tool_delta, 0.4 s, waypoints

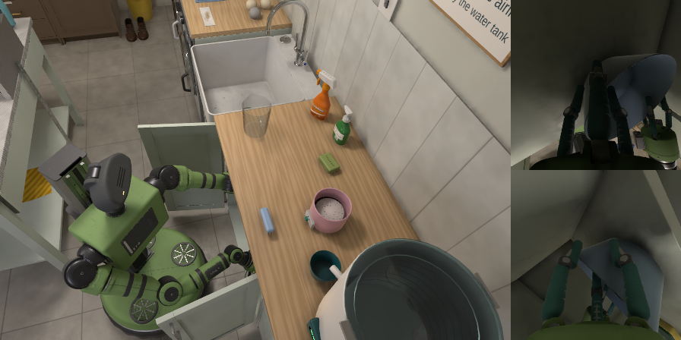R 148 1416 464, 78 62 -9, -62 78 -5, 47. L 239 1422 642, 8 90 -43, 50 -40 -76, 47. Camera 1969, 4 82 58, 100 -4 0

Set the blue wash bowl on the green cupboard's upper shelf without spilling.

R501501482500500500506 L505496469500499500507
